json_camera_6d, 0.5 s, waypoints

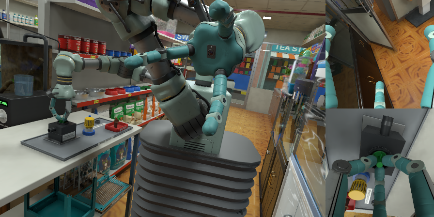R -440 39 956, -15 96 22, -75 -25 61, 11, tips 0 -14 146, 12 6 145, -11 6 146. L 26 -47 275, -55 44 -71, -83 -24 50, 142, tips 0 82 147, 71 -41 147, -71 -41 147. Base. Camera 433, 14 -96 -23
{"right": {"position": [-0.440, 0.039, 0.956], "rotation": [-0.643, 0.079, -0.762, -0.752, -0.254, 0.608], "gripper": 0.011, "thumb": [0.000, -0.014, 0.146], "index": [0.012, 0.006, 0.145], "middle": [-0.011, 0.006, 0.146]}, "left": {"position": [0.026, -0.047, 0.275], "rotation": [-0.045, -0.865, -0.499, -0.833, -0.243, 0.496], "gripper": 0.142, "thumb": [0.000, 0.082, 0.147], "index": [0.071, -0.041, 0.147], "middle": [-0.071, -0.041, 0.147]}, "base": [0.000, 0.000, 0.000]}

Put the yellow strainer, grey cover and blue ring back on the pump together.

{"right": {"position": [-0.386, 0.003, 1.009], "rotation": [-0.638, 0.092, -0.764, -0.757, -0.257, 0.601], "gripper": 0.075, "thumb": [0.000, -0.048, 0.147], "index": [0.042, 0.024, 0.147], "middle": [-0.041, 0.024, 0.147]}, "left": {"position": [0.026, -0.048, 0.275], "rotation": [-0.044, -0.866, -0.498, -0.833, -0.244, 0.496], "gripper": 0.142, "thumb": [0.000, 0.082, 0.147], "index": [0.071, -0.041, 0.147], "middle": [-0.071, -0.041, 0.147]}, "base": [0.000, 0.000, 0.000]}
